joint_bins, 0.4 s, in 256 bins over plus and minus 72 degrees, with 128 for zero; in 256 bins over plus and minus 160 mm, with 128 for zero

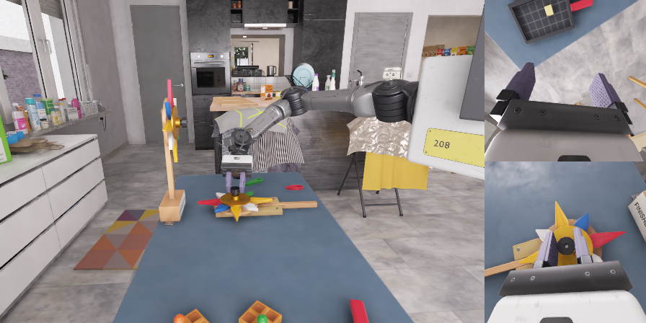R joints 63 86 -85 103 -39 34 -75, 473 -429 838, 49 65 -58, 80 -60 0, 29. L joints 86 54 -63 110 -79 96 -10, 488 235 1048, 10 -30 -95, -93 -37 2, 94. Torso joints 222. Base. Camera 857 248 1159, -49 -82 -30, -85 52 -1

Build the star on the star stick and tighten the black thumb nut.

128 128 128 128 128 127 128 119 128 128 128 128 128 128 128 255 128 128 128 128
